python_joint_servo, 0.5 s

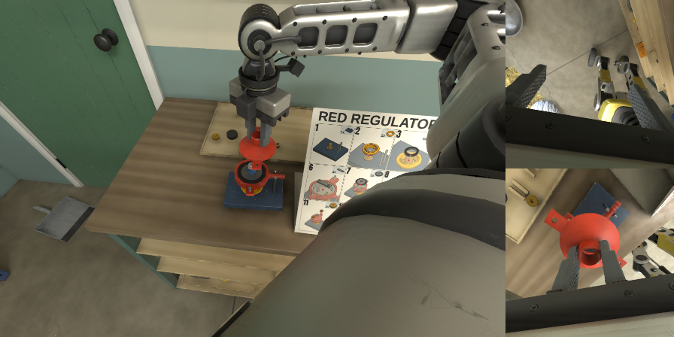R joints 91 71 -95 119 -92 86 -49, 372 -298 999, 0 -1 -100, -99 -12 0, 28. L joints -3 124 36 118 -45 98 -137, 293 278 1247, 0 0 -100, 0 -100 0, 110. Torso joints 474. Base. Head -41 51. Camera 98 -49 1342, 48 -41 -77, -65 -76 0
right.servo_j([1.581, 1.243, -1.656, 2.081, -1.610, 1.509, -0.855])
right.gripper.move(0.028)
left.servo_j([-0.056, 2.168, 0.633, 2.054, -0.783, 1.703, -2.387])
left.gripper.move(0.110)
torso.move(0.474)
base.move(0.000, 0.000, 0.000)
head.move(-0.707, 0.886)

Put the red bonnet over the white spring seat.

right.servo_j([1.494, 1.188, -1.692, 2.090, -1.695, 1.417, -0.757])
right.gripper.move(0.000)
left.servo_j([-0.055, 2.166, 0.633, 2.055, -0.784, 1.704, -2.387])
